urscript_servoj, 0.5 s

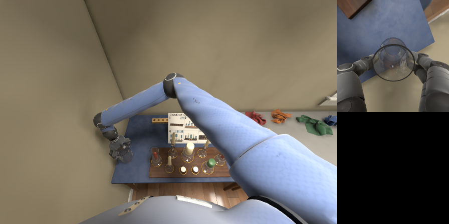R joints 81 -17 -115 86 -68 -7 50, 505 343 150, 0 -1 -100, -80 60 0, 81, tips 0 -52 176, 15 51 178, -15 52 178. Torso joints 909. Base. Camera 137 0 984, 68 -1 -74, -1 -100 0
servoj([1.4095, -0.2947, -1.9998, 1.5054, -1.1866, -0.1297, 0.8773])
rq_move(120)
set_thumb([0.000, -0.052, 0.176])
set_index([0.015, 0.051, 0.178])
set_middle([-0.015, 0.052, 0.178])
set_torso([0.909])
set_base([0.000, 0.000, 0.0000])

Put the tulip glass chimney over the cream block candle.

servoj([1.4595, -0.2366, -1.9576, 1.5970, -1.2186, -0.1175, 0.9030])
rq_move(145)
set_thumb([0.000, -0.036, 0.174])
set_index([0.015, 0.035, 0.176])
set_middle([-0.015, 0.038, 0.177])
set_base([0.000, 0.000, -0.0002])
